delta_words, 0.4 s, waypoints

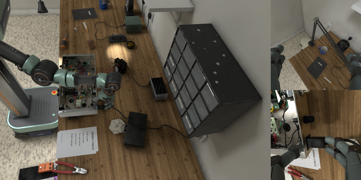R -92 923 518, -28 96 -3, 95 28 10, 42, tips 0 -32 146, 12 27 147, -12 27 147. L -433 433 1516, 39 69 62, 86 -3 -51, 126, tips 0 75 145, 12 -74 147, -12 -74 147. Camera 1056, 9 82 57, 99 -11 0

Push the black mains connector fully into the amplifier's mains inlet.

R left 4 down 1 away 1 ccw 2 tipright 1 close 24t500543479i500470487m500471488 L left 2 tipaway 0
